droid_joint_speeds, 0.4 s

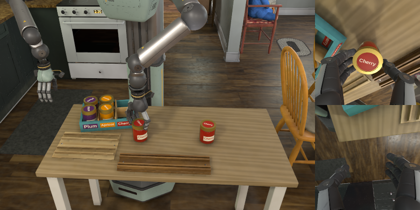R joints 80 53 -111 107 -63 -14 127, 443 -285 938, 1 0 -100, 97 25 1, 91, tips 0 -55 145, 23 54 146, 0 53 147, -23 54 147. L joints 83 37 -122 97 -53 -8 32, 467 217 897, -2 -3 -100, 44 90 -4, 65, tips 0 43 145, 23 -35 146, 0 -40 147, -23 -34 146. Torso joints 913. Base. Camera 1441 691 1703, -78 -31 -55, -36 93 -2

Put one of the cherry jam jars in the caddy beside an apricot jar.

[0.00, 0.00, 0.00, 0.01, 0.00, 0.00, 0.00, 0.27, 0.000, 0.000, 0.000, 0.000, 0.000, 0.000, 0.000, 0.000, 0.000, 0.000, 0.000, 0.000, 0.10, 0.06, 0.04, 0.13, -0.11, 0.02, 0.06, 0.61, 0.000, -0.027, -0.017, 0.000, 0.029, -0.008, 0.000, 0.027, -0.008, 0.000, 0.024, -0.008, 0.000, 0.000, 0.000, 0.000]
